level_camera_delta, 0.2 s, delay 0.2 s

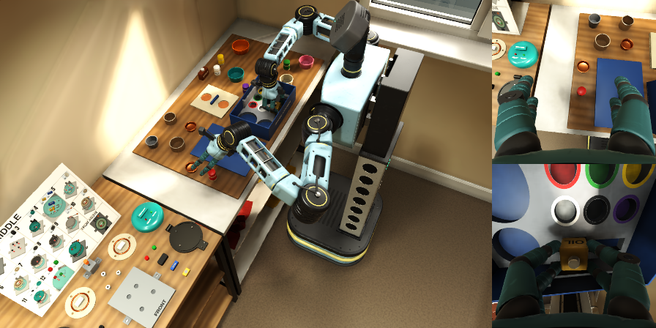R 31 1250 1172, 14 99 3, 48 -10 87, 34, tips 19 -25 130, 19 25 130, -19 25 131, -19 -25 131. L -220 1105 816, -56 79 24, 39 0 92, 112, tips 19 66 131, 19 -66 131, -19 -66 131, -19 66 131. Base. Camera 1316, -6 82 57, 100 7 0

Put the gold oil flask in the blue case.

R506514502495500515485t500511497i500480493m500480493r500520493 L500500500 B500500500
